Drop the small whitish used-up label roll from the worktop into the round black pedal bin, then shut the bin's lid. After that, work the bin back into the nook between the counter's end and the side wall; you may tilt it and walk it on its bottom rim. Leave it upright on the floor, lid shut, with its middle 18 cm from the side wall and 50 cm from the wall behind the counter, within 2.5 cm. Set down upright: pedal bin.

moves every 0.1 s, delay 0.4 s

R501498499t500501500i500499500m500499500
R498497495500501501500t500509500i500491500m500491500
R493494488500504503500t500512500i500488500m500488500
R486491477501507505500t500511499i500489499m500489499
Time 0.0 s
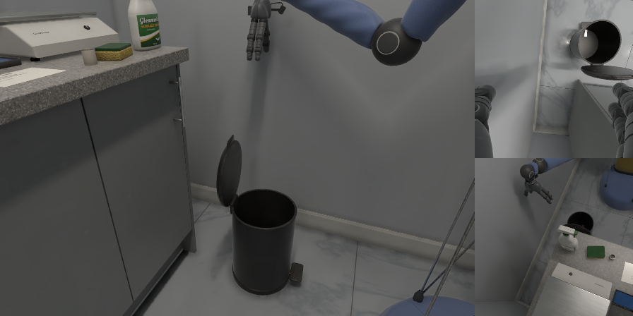C528 R521542551500600500468500405152t500408677i515590678m485590678e606523463

R480488467501510507500t500508499i500490499m500490499
R476486460501512509500t500507500i500489500m500489500
R472484456500514510500t500506500i500488500m500488500
R470483455500515510500t500506500i500488500m500488500
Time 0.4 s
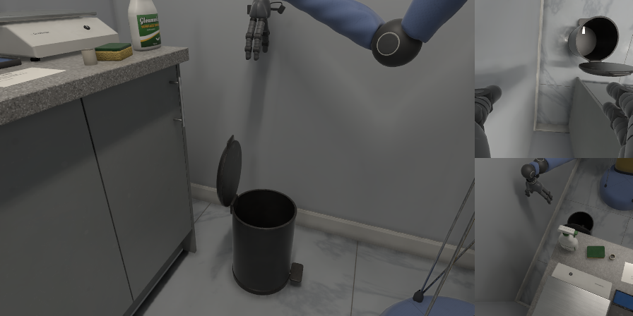C528 R518540547496600500463499407136t500420677i515578678m485578678e605524459

R469484455500515511500t500507500i500488500m500488500
R468485455501515511500t500508500i500488500m500488500
R468485455501515511500t500508500i500488500m500488500
R467484455500515511500t500509500i500488500m500488500
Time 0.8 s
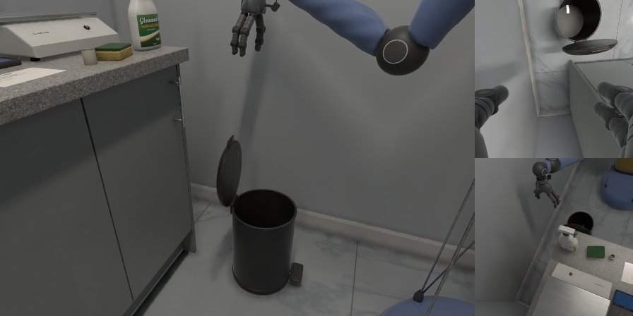C528 R506534530483598503446493416114t500428677i515565678m485565678e604527448

R466484456500514511500t500509500i500495500m500495500
R465484457500514511500t500510500i500495500m500495500
R465484457501515512500t500510500
R464485458499515509500t500510500
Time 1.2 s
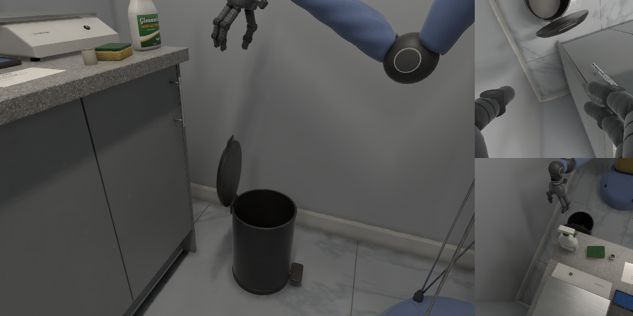C528 R492528511469595510430484430090t500437677i515550678m485550678e606530440

R463484459497514504500t500502500i500496500m500496500e486488526
R460483460496512500500t500508499i500491499m500492499
R459484461495512498500t500503500i500498500m500498500
R459484461494513497500t500502500i500503500m500503500
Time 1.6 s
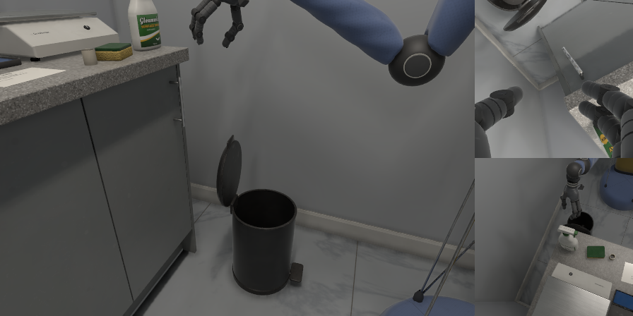C528 R479523495460590518420475445076t500448677i515546678m485546678e609531441

R459483461494513498500
R459483461495512498500m500503500
R459484462494512498500
R458484464494513498500
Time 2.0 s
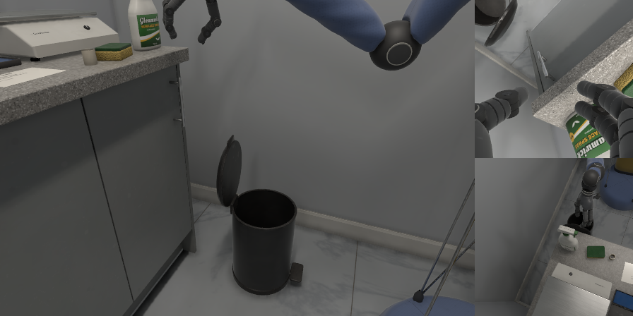C528 R460517477465592520410473466066t500454676i515542678m485543678e595521454

R457484464495513498500
R456484464495512498500
R456484464495512498500
R459486466495512498500
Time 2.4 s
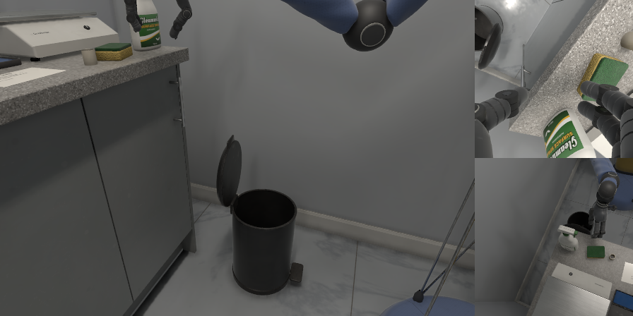C528 R443511462472594519404475486069t500453677i515545678m485545678e576508452

R463487469495511498500
R471489476496509499500
R480491483498506500500
R489495490499503500500
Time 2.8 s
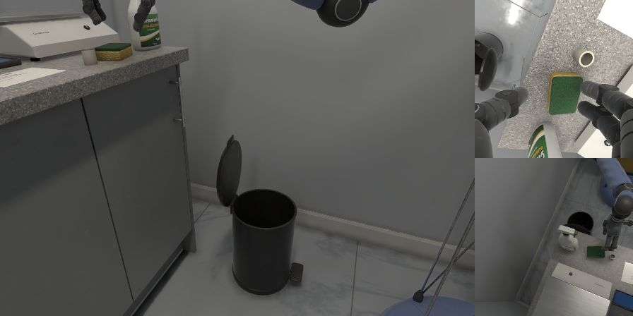C528 R424505447480596517402479505069t500453677i515546678m485545678e556492442

hold
R500498499
hold
hold
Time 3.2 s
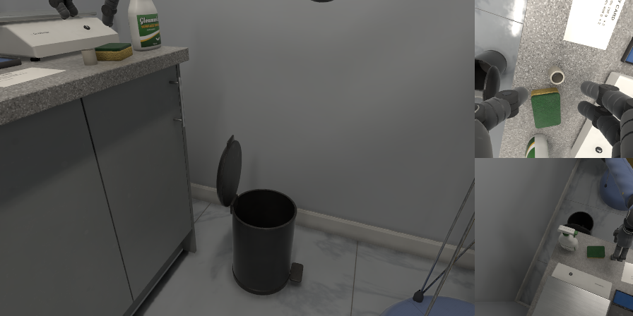C528 R415503439483598515403481516069t500453677i515546678m485545678e547482435

hold
R501498498
R502497498
hold
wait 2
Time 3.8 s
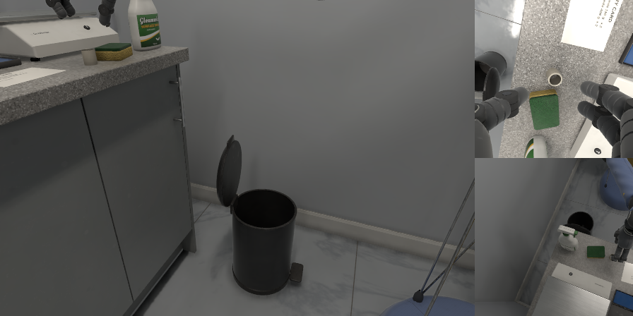C528 R414503439483597514403481515069t500453677i515546678m485545678e547482435

R499506500t500505500i500495500m500495500
R497516501t500512500i500488500m500488500
R495529503t500512500i500488500m500488500
R494536504t500503500i500498500m500498500
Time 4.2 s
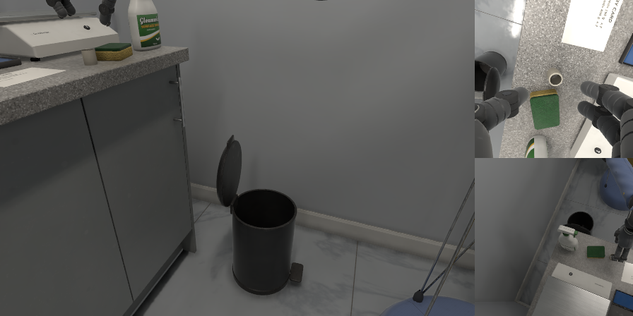C528 R415502439483597514403481515069t500453677i515546678m485545678e547482435

R495534503t500510498i500492499m500492499
R496527502t500503500i500498500m500498500
R497519501t500510498i500492499m500492499
R498514500t500498501i500500501m500500501
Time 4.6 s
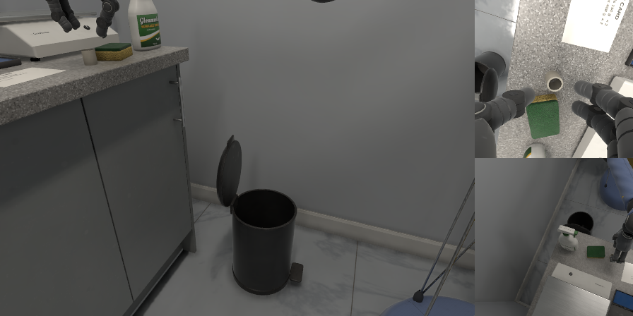C528 R413511440483598514403481515049t500464677i515535678m485535678e547483433

R499507499
Rt500495501
Ri500501500m500501500
hold
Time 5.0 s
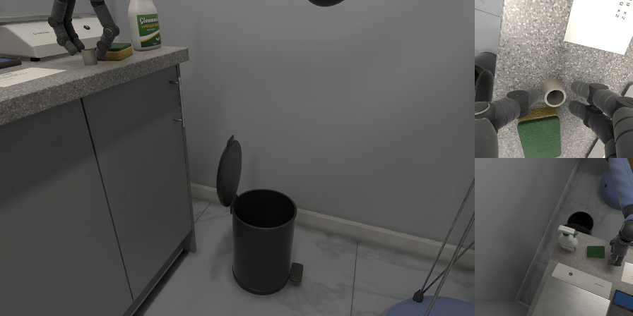C528 R410523442483598514403481515037t500471676i515531678m485530678e548485430

Rt500504500i500495500m500495500
Rt500505500
Rt500505500i500494500m500494500
Rt500505500i500494500m500494500
Rt500505500i500494500m500494500
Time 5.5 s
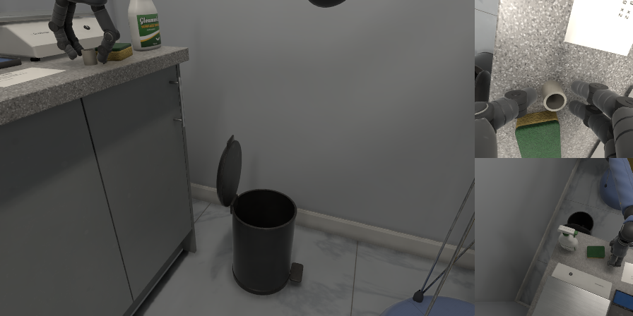C528 R410524442483597514403481515042t500467677i515532678m485532678e548486429

Rt500505500i500494500m500494500
Rt500505500i500494500m500494500
Rt500505500i500494500m500494500
Rt500499500i500494500m500499500
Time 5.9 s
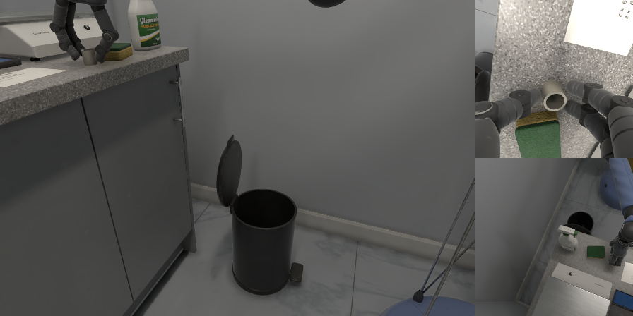C528 R410524442483597514403481515028t500473677i515524678m485524678e548486429

Rt500503499i500497499m500497499
Rt500507497i500496497m500494497
Rt500510497
Rt500507497i500497498m500496498
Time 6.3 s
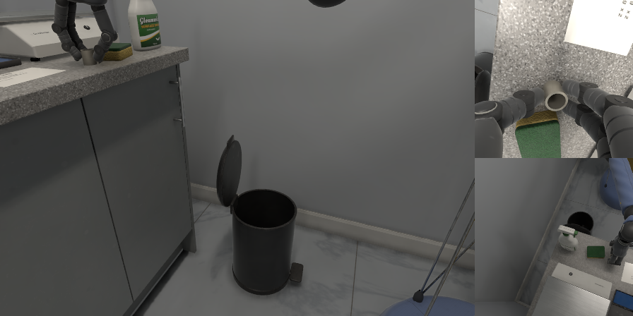C528 R410524442483597514403481515021t500476677i515520679m485521679e548485429

R501498499t500507498i500496499m500496499
Rm500495499
hold
hold
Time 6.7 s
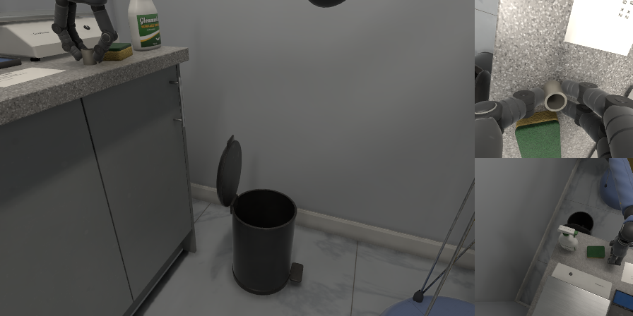C528 R410524442483597514403481515020t500477676i515519677m485520678e548486429

R502490499t500507498i500495499m500494498
R503480498
R507468496
R513463493t500508497
R528472490502499502500i500495498m500494498
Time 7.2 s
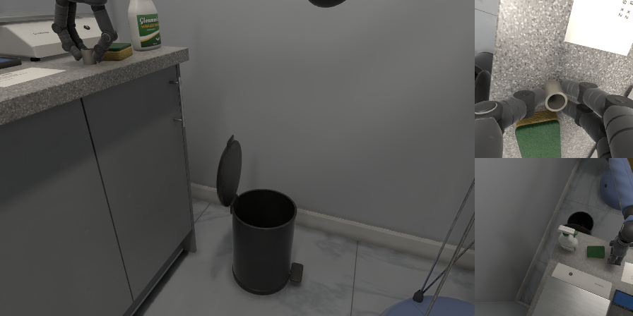C528 R410524442483597514403481515019t500477676i515519678m485520678e548486430

R542490487504498504500t500509497i500494498m500493498
R552508486504497504500e540541524
R552517485504497504500e542539522
R552523485504497504500e545537521
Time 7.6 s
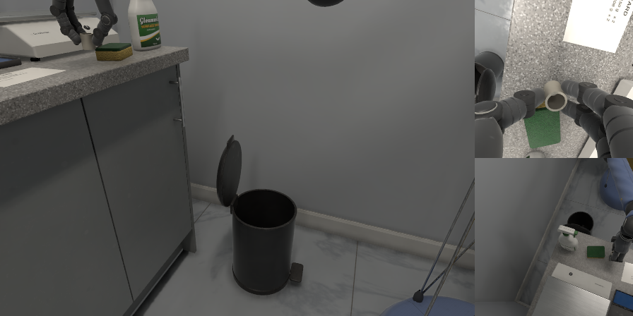C528 R414511440482597515403480515019t500477676i515519678m485519678e551488435

R550524486504497504500e545533521
R550526489503496504500e547530522
R549528493503496503500e547527522
R548532496504497503500e548524522
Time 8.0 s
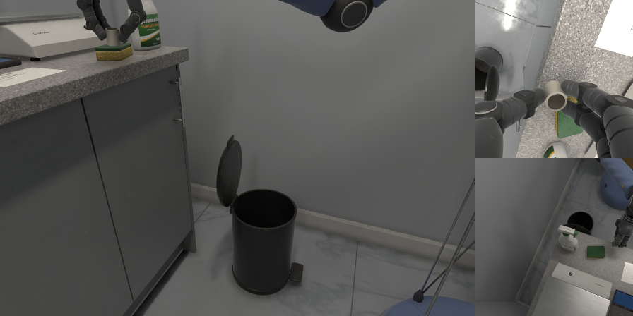C528 R435515435474594520405472509019t500477676i515519678m485519678e569505446

R546535499504497502500
R543536503
R540539507501498498500
R536540511501498497500
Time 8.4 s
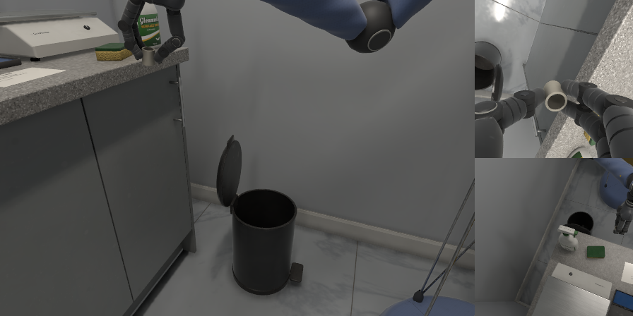C528 R455526431467591524406465503019t500478676i515519678m485519678e590516457

R533542514501498497500
R530542517501499498500
R529543518502498498500
R528543520502498498500
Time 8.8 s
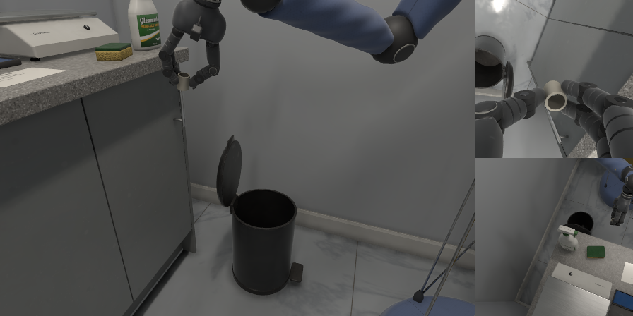C528 R472542434466590525406465498019t500478676i515519678m485519678e609524463

R528544519502499498500
R528543519501499498500
R528543519502498498500
R528543518502498498500
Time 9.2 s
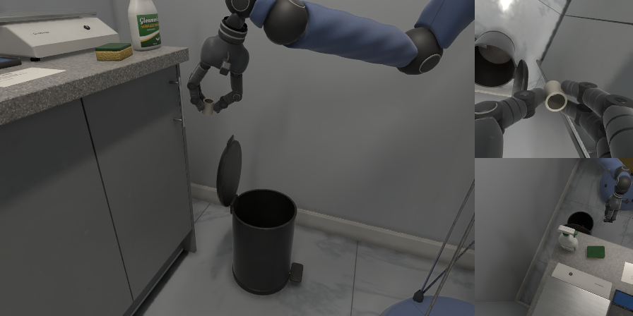C528 R485560441468591526405468495019t500478676i515519678m485519678e626531461

R527542519502499498500
R528543519501499498500
R527542519501498498500e530509477
R528543519502498498500e528507478
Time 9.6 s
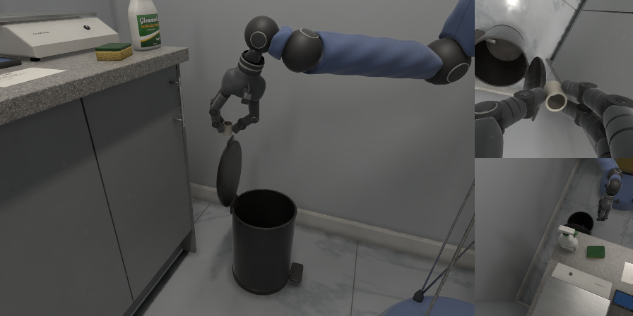C528 R496579450470592527405471492019t500478676i515519678m485519678e642536456

R527542519502499498500e525505482
R528543520502499498500
R526543519502498498500
R524545518502498498500
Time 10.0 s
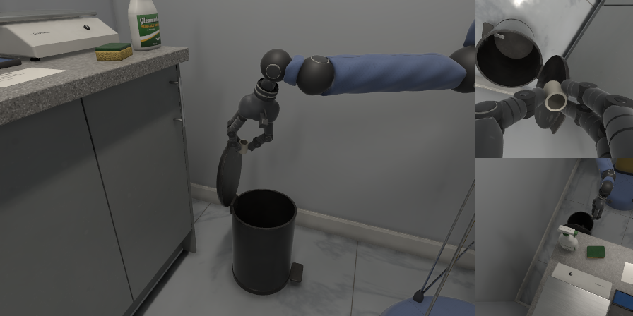C528 R508598459473592527404475490019t500478676i515519678m485519678e655539447

R522547517502498498500
R518547516
R515549515501499498500
R511550514
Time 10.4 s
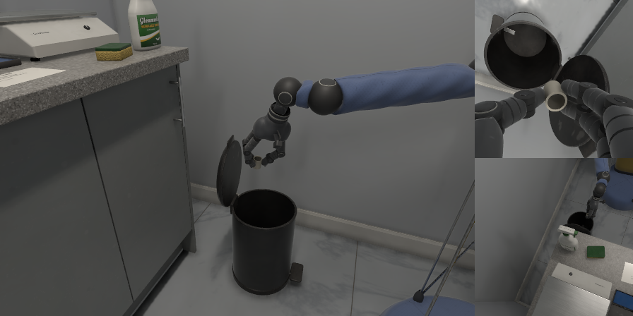C528 R519617467475593529403478487019t500478676i515519678m485519678e664540442

R507551513
R504552511
R500551510
R497546508
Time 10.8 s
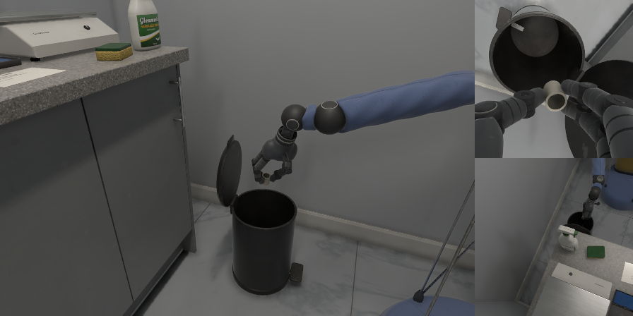C528 R526638475478593530403481485019t500478676i515519678m485519678e663541439

R497541506
R497530504
R498519503
R499508501
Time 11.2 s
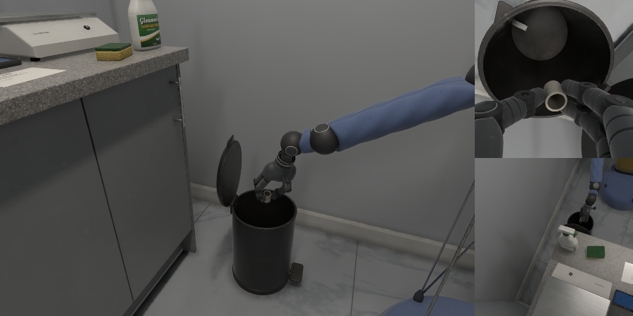C528 R527661480478593530403482485019t500478676i515519678m485519678e654541437

R500501500
hold
hold
hold
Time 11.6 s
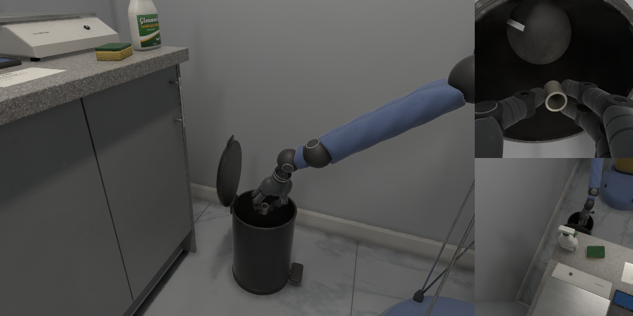C528 R525673481478593530403481485019t500478676i515519678m485519678e646540437

hold
R499498500
hold
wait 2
Rt500504498i500497499m500497499
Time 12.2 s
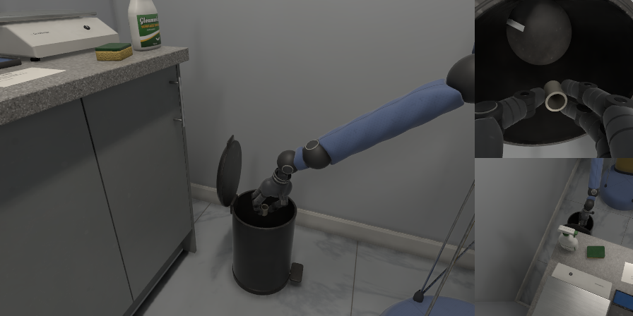C528 R525673481477593530403481485019t500478676i515519678m485519678e646540437

Rt500501500i500499500m500499500
Rt500498500i500502500m500502500
Rt500498500i500503500m500503500
Rt500497500i500504500m500504500
Rt500492500i500510500m500509500
Rt500491500i500512500m500511500
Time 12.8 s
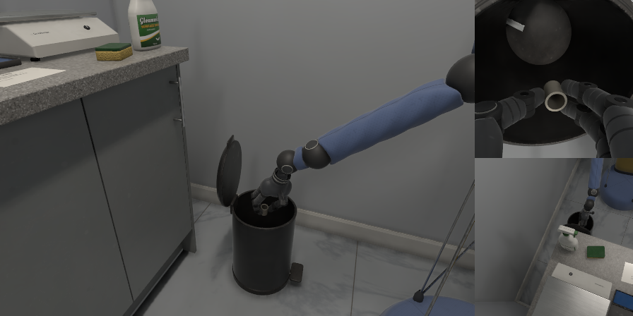C528 R525673482477593530403481485020t500476677i515519678m485520678e646540437

hold
Ri500505500
hold
hold
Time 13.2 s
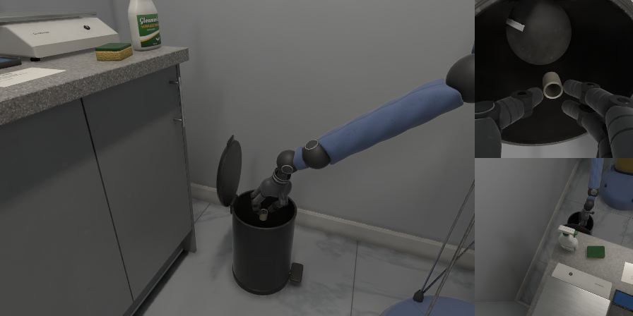C528 R525673482477593530403481485033t500471677i515526678m485526678e646540437

hold
R499491500t500492500i500508500m500508500
R498482501499500500500t500488500i500512500m500512500
R496469503499501500500
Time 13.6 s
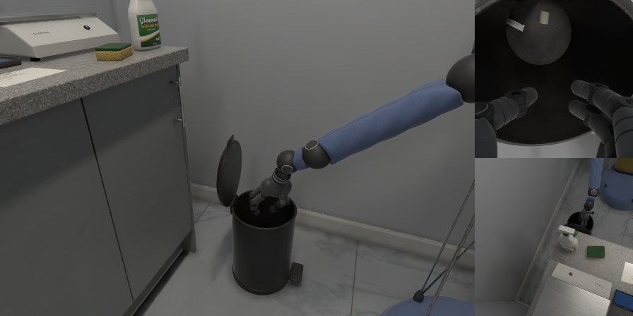C528 R525673482477593530403481485044t500466677i515533678m485533678e646540437

R495460504498502500500
R494452504498502500500e513501498
R493447504498502499500
R493445503497503499500
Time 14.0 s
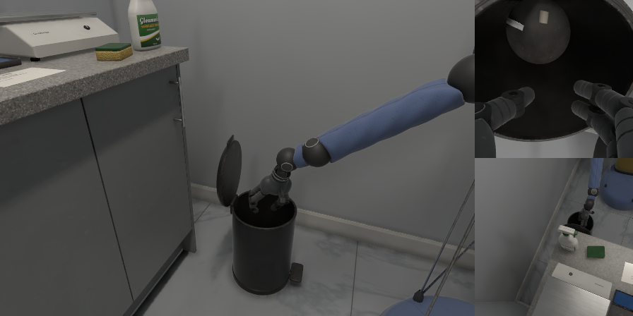C528 R524669482478593529403481485061t500457677i515541678m485541678e649541438

R493445505497503499500
R492445504498502500500
R492445505498502499500
R492445504497503499500
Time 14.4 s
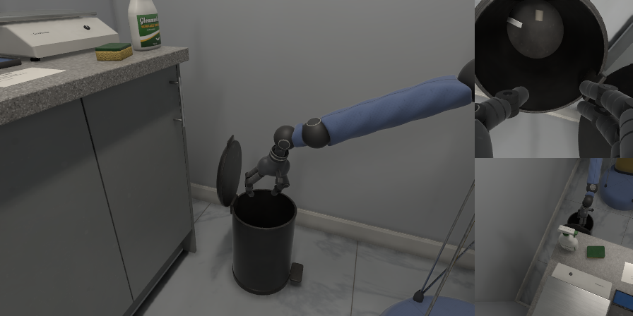C528 R522648484479594527402481489068t500454677i515544678m485545678e655541438

R492444504497503499500
R492445503498502499500
R491446505498502499500
R484448508497503499500
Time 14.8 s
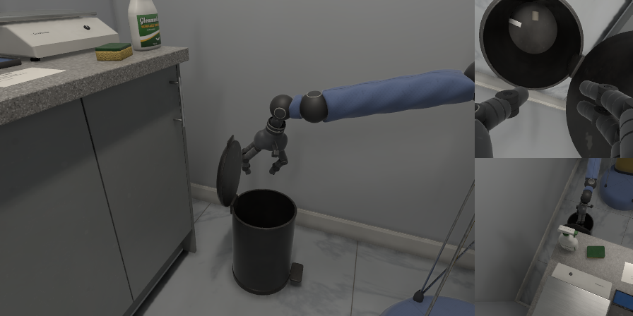C528 R519626486480595524402482493068t500454677i515544678m485545678e656541438

R475456510497503499500
R463469514497503499500
R455484515497503499500
R458500513498502499500
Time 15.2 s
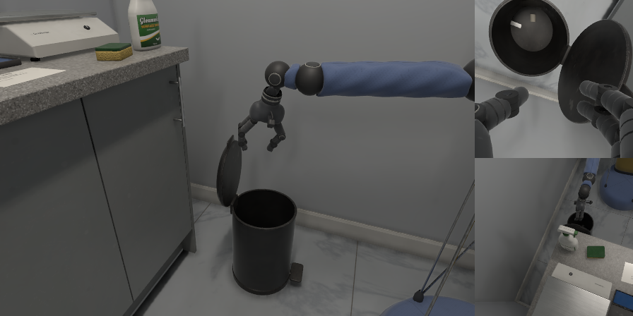C528 R515603488482596521402482496068t500454677i515545678m485545678e651541438

R467512510499501500500
R482523504499501500500
R492529499
R499533497
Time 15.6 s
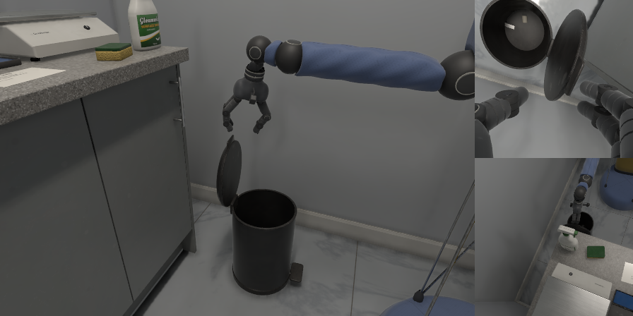C528 R499593494484597517401483502068t500454677i515545678m485545678e631537440

R500531497
R501526497
R500518498
R500508499
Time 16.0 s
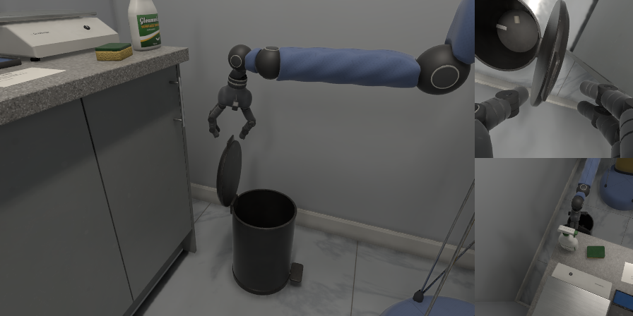C528 R492602496485598516401484503068t500454677i515545678m485545678e625536440

hold
R501498499
hold
hold
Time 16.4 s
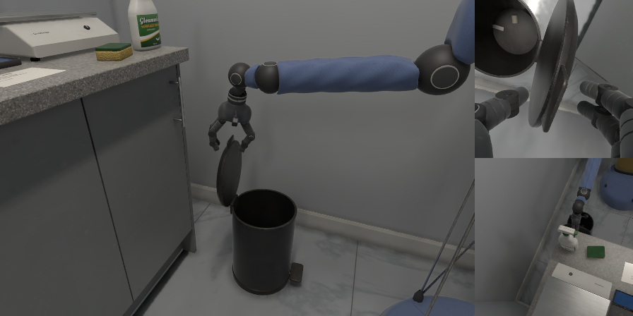C528 R492615495485598516401484503068t500454677i515545678m485545678e624536439

hold
R505499497502500503500t500492500i500508500m500508500
R511500494504501505500t500483500i500517500m500517500
R523502489505501507500t500479500i500522500m500521500
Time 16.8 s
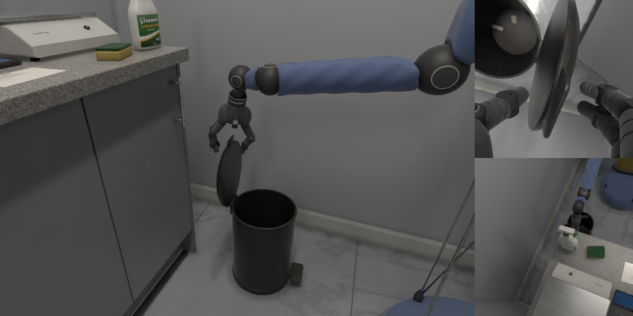C528 R492615495484597516401484503068t500454677i515545678m485545678e624536439

R531503485505501508500t500484500e547512486
R537507483505501508500e553511484
R537509483506501508500e553507487
R537513484506500508500e552504490
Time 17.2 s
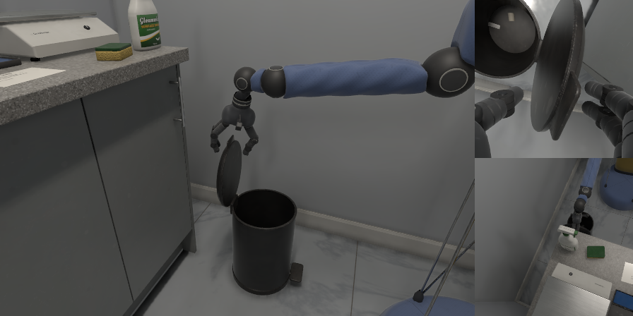C528 R496615493479596520403478503097t500439677i515559679m485559679e634538438

R536517485505500508500m500501500
R535519485505501508500i500498500
R534521485506501508500
R532523485506501508500
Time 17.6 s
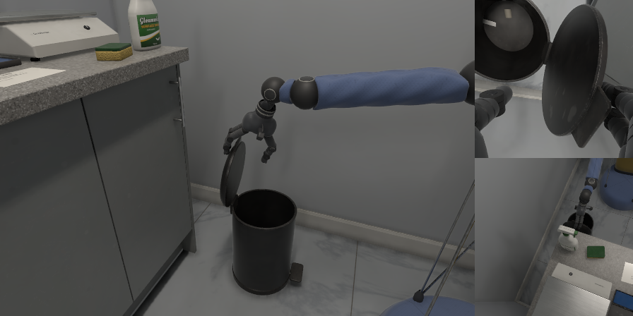C528 R509618487469591527405468502114t500431677i515569678m485567678e650541433

R530525485505501508500
R528527486505501508500
R526529486506501507500
R523530487506501507500
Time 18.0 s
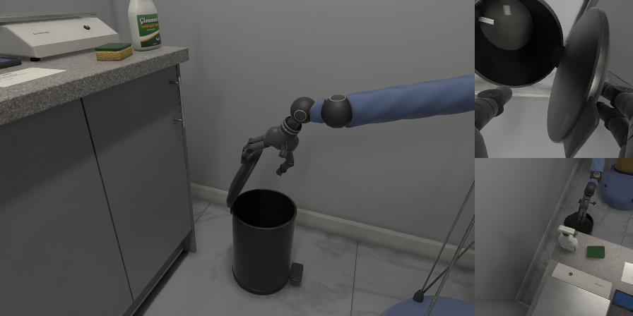C528 R523626481460585534410457500114t500431677i515568678m485567678e671542429

R521532488505501507500
R516529490504500506500
R512526493503500504500
R509525495502500503500
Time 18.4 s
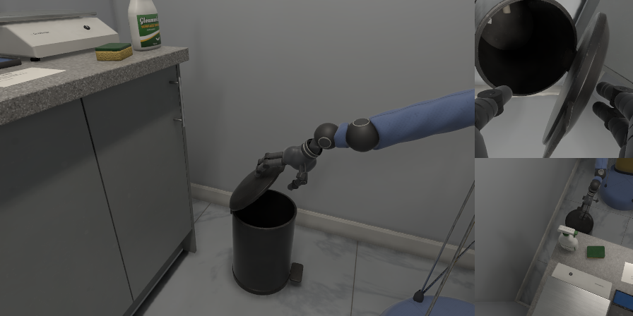C528 R534638476451577540415447498113t500431677i515567678m485567678e683541424

R508523496
R512516495501500501500
R515510495t500501500
R513509495
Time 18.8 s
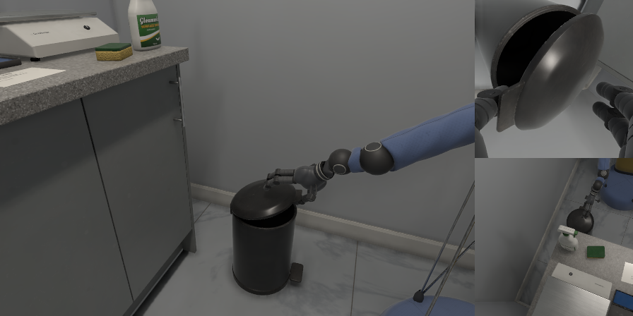C528 R541652473445571545420441496114t500431677i515567678m485567678e686541420

R506510498
R502509499
R501506499
R502503499
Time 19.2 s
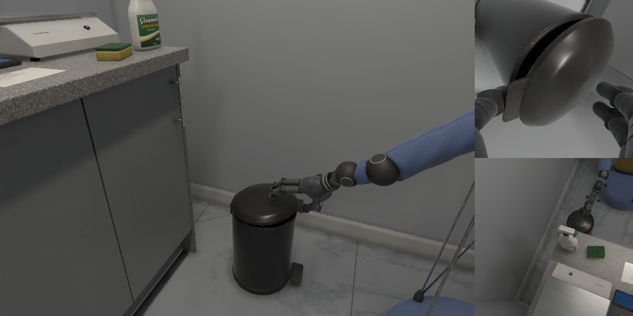C528 R546658471445570545420440495114t500431677i515567678m485567678e687540419

R502502499
R503502499
R502502498
R503502498
